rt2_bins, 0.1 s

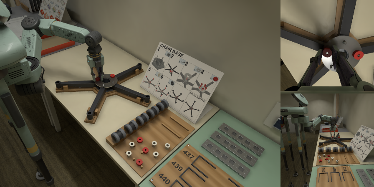R 575 -29 82, 0 0 -100, 97 -25 0, 28. Base. Camera 40 -884 828, 55 51 -66, 71 -70 6

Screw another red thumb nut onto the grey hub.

0 128 128 128 129 128 94 254 128 128 128
